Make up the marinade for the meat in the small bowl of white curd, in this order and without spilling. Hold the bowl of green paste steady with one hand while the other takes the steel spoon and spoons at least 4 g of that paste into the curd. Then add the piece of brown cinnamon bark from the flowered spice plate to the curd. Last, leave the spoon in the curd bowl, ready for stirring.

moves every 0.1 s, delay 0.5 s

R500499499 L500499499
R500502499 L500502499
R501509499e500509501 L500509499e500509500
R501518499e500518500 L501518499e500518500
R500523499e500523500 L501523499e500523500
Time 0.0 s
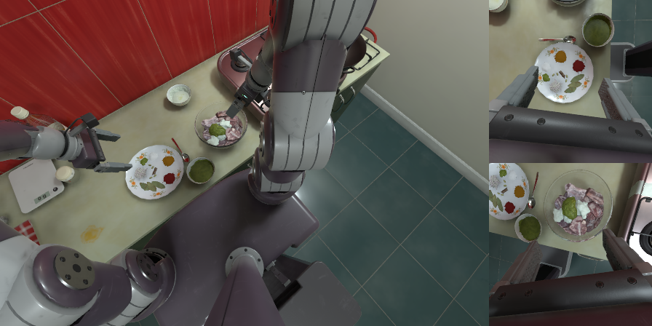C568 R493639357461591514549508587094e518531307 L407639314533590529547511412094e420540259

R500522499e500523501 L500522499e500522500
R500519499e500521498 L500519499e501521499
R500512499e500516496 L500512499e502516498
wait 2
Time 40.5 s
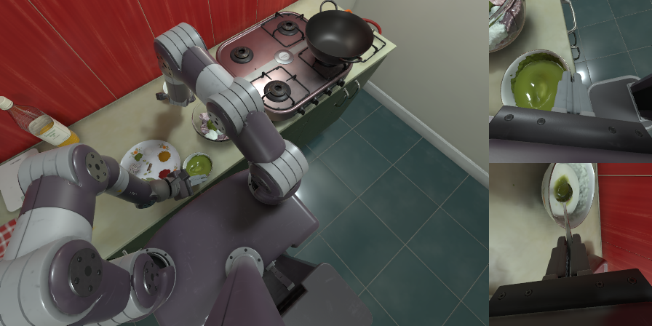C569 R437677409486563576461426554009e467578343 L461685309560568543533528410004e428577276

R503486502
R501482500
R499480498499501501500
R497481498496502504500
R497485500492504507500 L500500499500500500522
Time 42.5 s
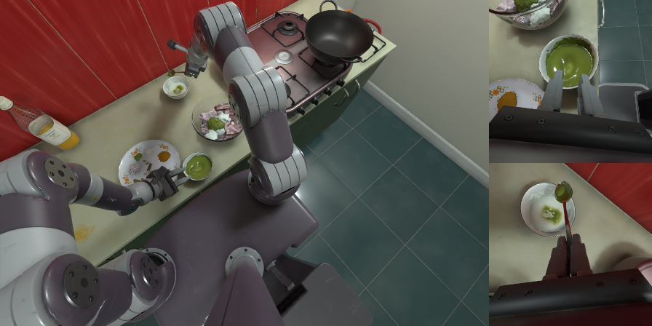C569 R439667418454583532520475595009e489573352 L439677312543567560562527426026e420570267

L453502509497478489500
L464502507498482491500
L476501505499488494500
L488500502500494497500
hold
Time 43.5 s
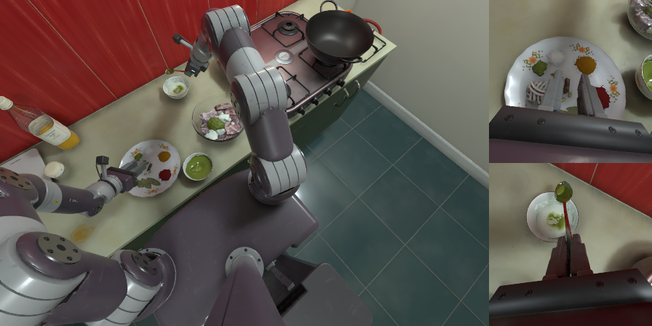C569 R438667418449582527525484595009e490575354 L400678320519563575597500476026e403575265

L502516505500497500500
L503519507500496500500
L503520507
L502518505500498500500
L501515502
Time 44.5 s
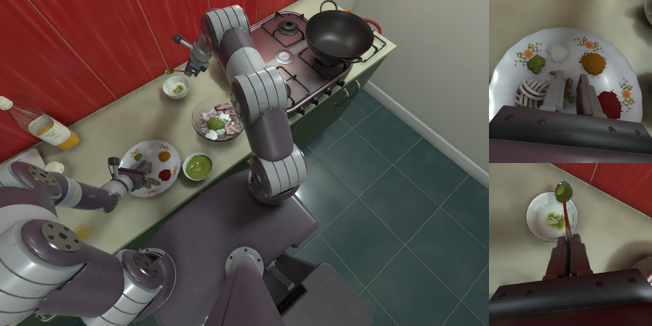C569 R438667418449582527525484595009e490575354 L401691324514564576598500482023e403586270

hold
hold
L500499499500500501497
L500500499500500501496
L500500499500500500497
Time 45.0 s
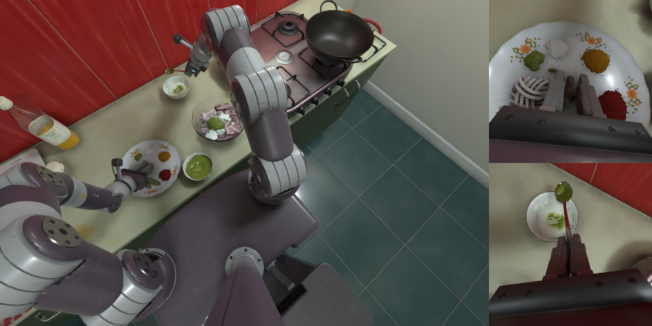C569 R438667418449582527525484595009e490575354 L402692325514564576598500482023e403588271

hold
L500499499500500500497
hold
L501499499500500500497
hold
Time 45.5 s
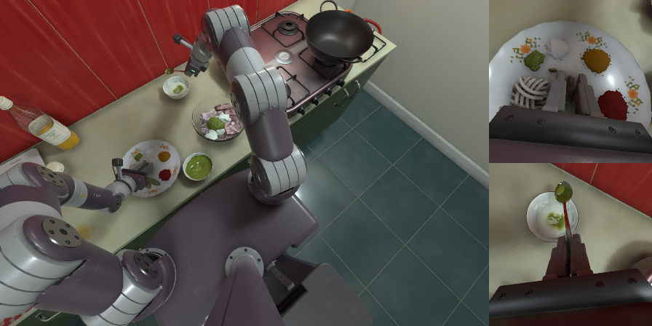C569 R438667418449582527525484595009e490575354 L401693325514564576598500482016e403588271

hold
hold
L500496501
L501491504
L502485508
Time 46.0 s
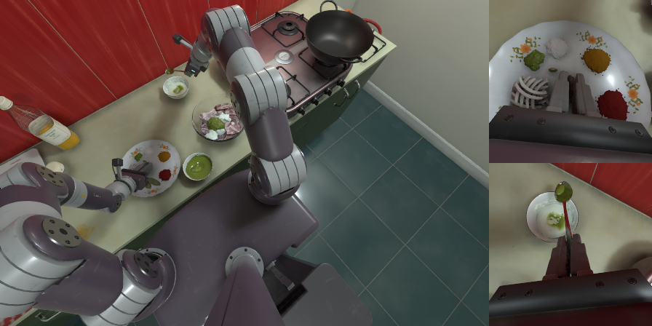C569 R438667418449582527525484595009e490575354 L401692325514564576598500482012e403588271

L504482514
L506482524501499500500
L507485533502498500500
L508488541502497500500
L509490547503496500500
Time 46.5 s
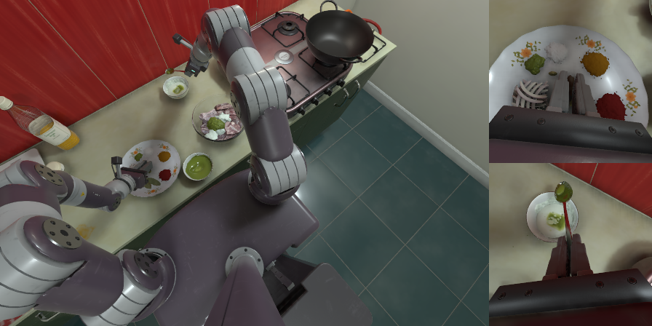C569 R438667418449582527525484595009e490575354 L402689326514564576598500482012e404585271

L511491548503496500500
L511490549503496500500
L510490548503497500500
L510491549503496500500
L510492548503496500500
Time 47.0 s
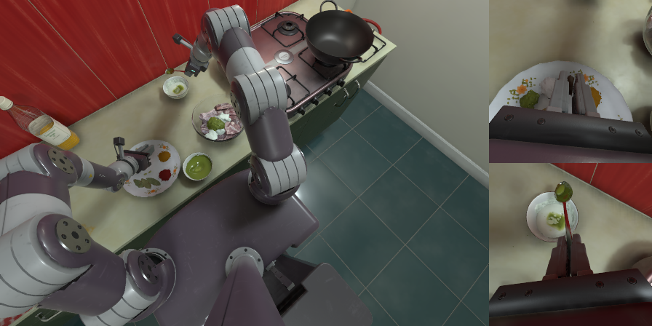C569 R438667418449582527525484595009e490575354 L405682345511562578599501486012e412582279

L511492549503496500500
L511492549503496500500
L511492549503496500500
L510492548503496500500
L510493548503496500500
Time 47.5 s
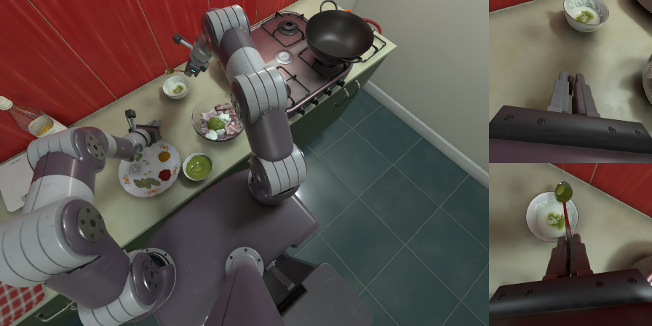C569 R438667418449582527525484595009e490575354 L411678371506558581600501492012e421586289

L510493546503497500500
R500499498 L509493542502497500500
L506494531502497500500
L504496520
L501497509
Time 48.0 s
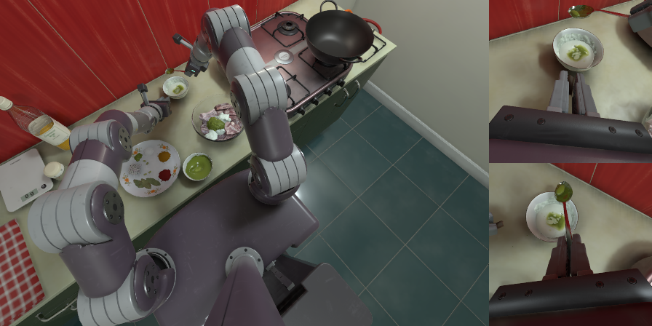C569 R438667418449582527525484595009e490575353 L417675397501555584600500499012e428596299

L499498502
hold
hold
L500499498
hold
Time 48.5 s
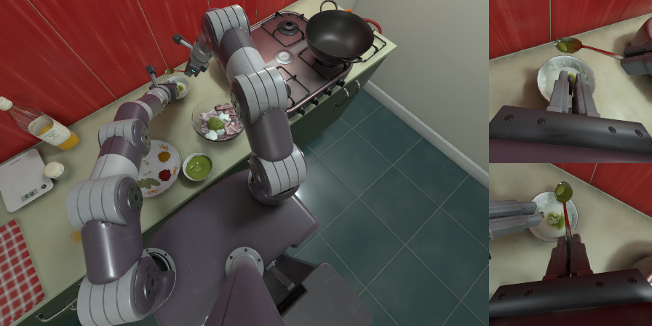C569 R438667418449582527525484595009e490575353 L420673412498553585600500502012e431604305

hold
L500498497
hold
hold
hold
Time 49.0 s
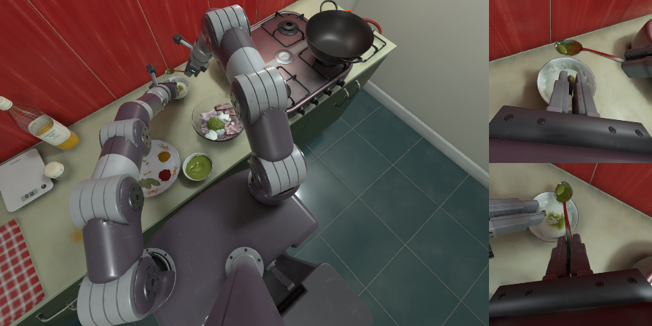C569 R438667418449582527525484595009e490575353 L420673413498553585600500502012e431605306

L500504501
L499510506
L499515509
L499518508
L500518504
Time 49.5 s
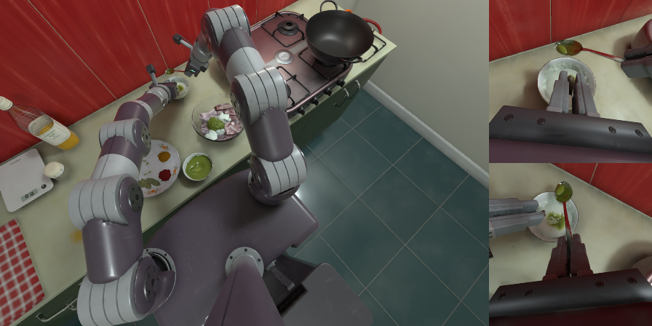C569 R438667418449582527525484595009e490575353 L420673412498553585600500502012e431604305

L500515500501499500500
L500511499
L500508498
L500504498
hold
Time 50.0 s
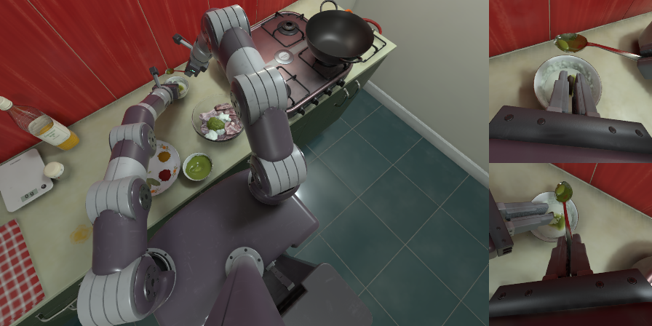C569 R438667418449582527525484595009e490575353 L420681416498553585600500502012e431615308

hold
hold
hold
hold
L500498497
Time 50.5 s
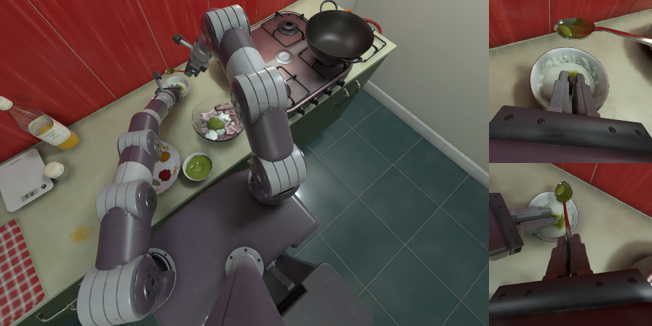C569 R438667418449582527525484595009e490575353 L420685417497552585600500503012e431621308

hold
hold
L500498497
hold
hold
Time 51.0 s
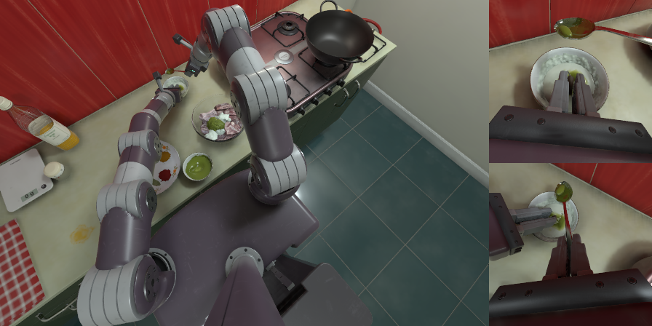C569 R438667418449582527525484595009e490575353 L419685417497552585600500503012e431621308

L501499497500500500514
hold
hold
L500498497
L500495496
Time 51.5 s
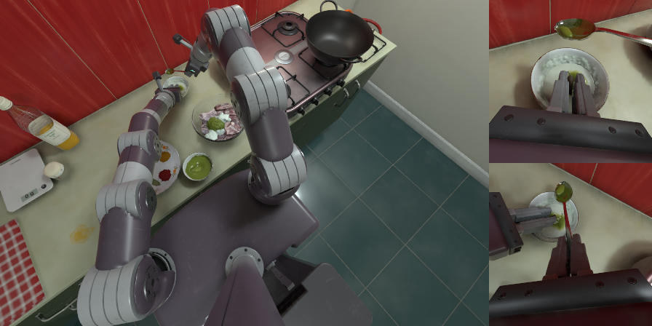C569 R438667418449582527525484595009e490575353 L419685417497552585600500503012e431620308

L500491495
L500484494
L501477491
L501471485
Re500503501 L502469476e500457489
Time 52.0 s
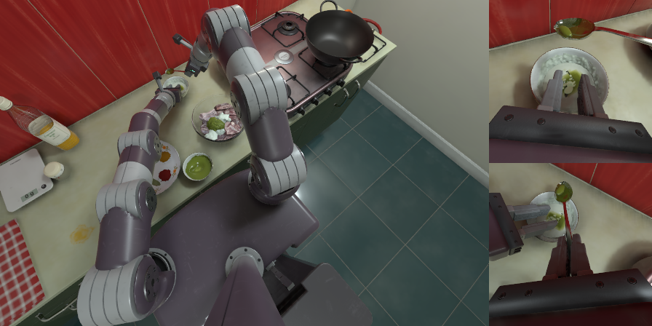C569 R438667418449582527525484595009e490575353 L419685417497552585600500503026e431620308

L501469466499501500503
R500498498500500501500 L501471456
R501501497499499500500 L500475450498502500507
R503502495497498499500 L498477448497503500500
R506506493494496499500 L496480447495505500505
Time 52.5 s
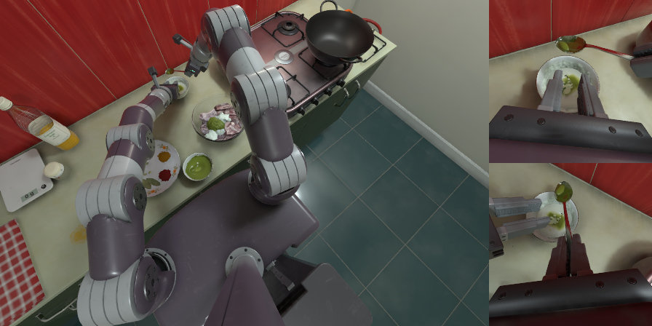C569 R438668418449582527525484595009e490576353 L420674411497552585600500503026e431605304

R508510490491494498500 L495482446493506500500
R509512489490493498500 L494483447493507500500
R507509491492495498500 L494484449493507500500
R504505494495497499500 L496487456494506500500
L497490468496504500500
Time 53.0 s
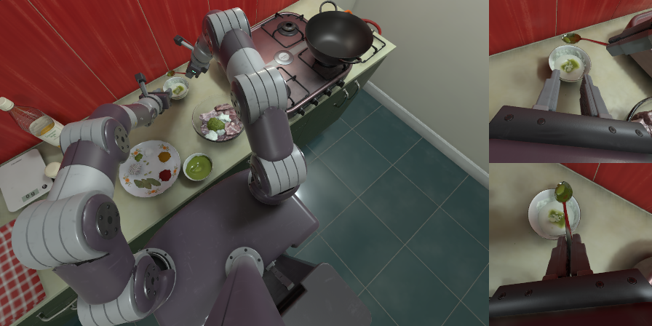C569 R439669417449583522522488597009e491577355 L419661387501555584600501499038e430581291

L499494481497503500503
R500499499500500500500 L499497491
hold
hold
hold
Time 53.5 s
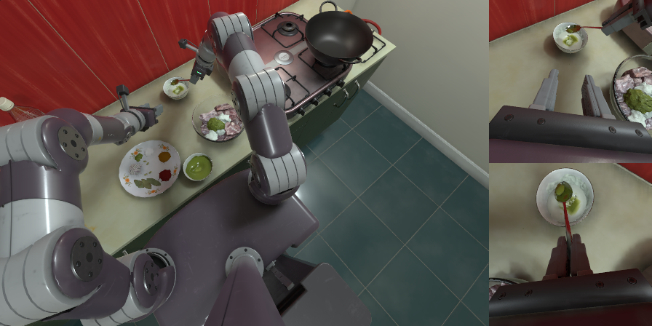C569 R442674414450586507514500599009e492582358 L416654364508563577599501489038e426564279

hold
hold
hold
L500500499
R500498498
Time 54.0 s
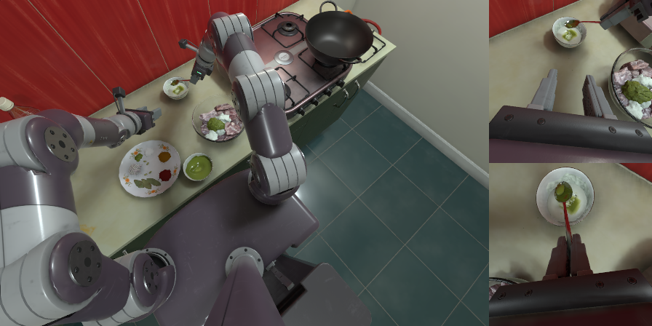C569 R442674414450586507514500599009e492582358 L416654362509564576599500488041e426562278

L500500499
hold
hold
L500499499
hold
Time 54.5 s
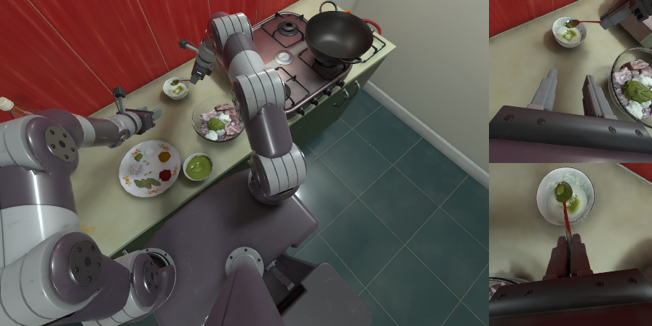C569 R442674413450586507514500599009e492582358 L416654362509564576599500488041e426562278

R500502498500500499500
R499506498
R498510499500500498500
R498513499500500497500
R498513499500500497500
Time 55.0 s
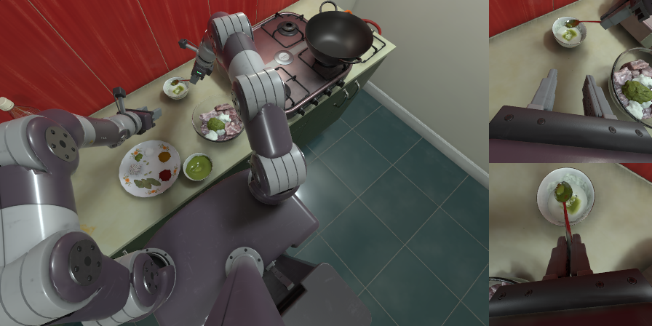C569 R442674413450586507514500599009e492582358 L416654363509564576599500488041e426562278

R497513499
R497511499
R498509499500500501500
R498507499500500502500
R498504499
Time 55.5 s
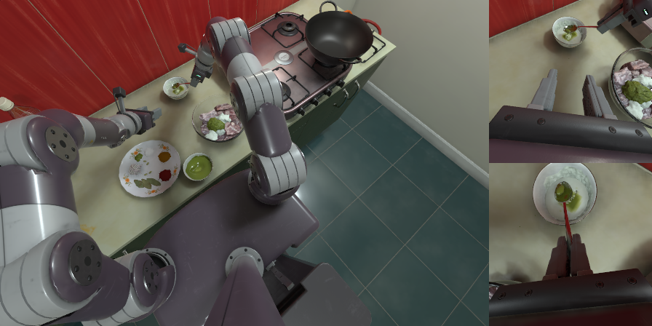C569 R442680413454588507514500599009e490586359 L416654363509564576599500488041e426562278

hold
hold
hold
R500499499500500500521
hold
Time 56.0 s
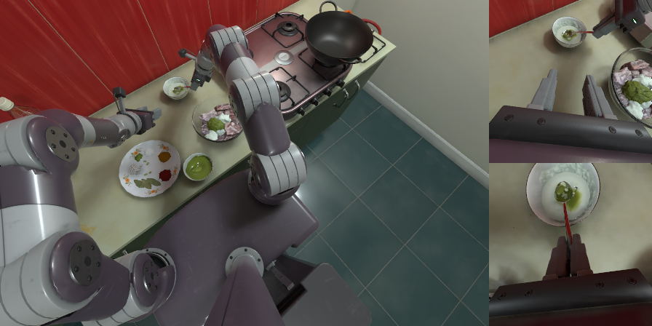C569 R440685414452588506514500599009e490591360 L416654363509564576599500488041e426562278

hold
hold
hold
R502496498
R503493498
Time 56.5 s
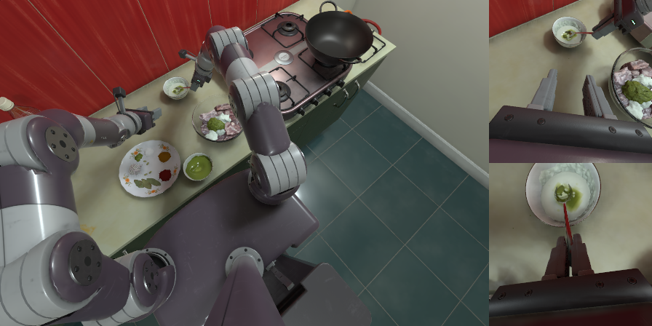C569 R440685414452588506514500599030e489591360 L416654363509564576599500488041e426562278

R505487498
R507482497501500500503
R510478497
R513476497500500500505
R518473496
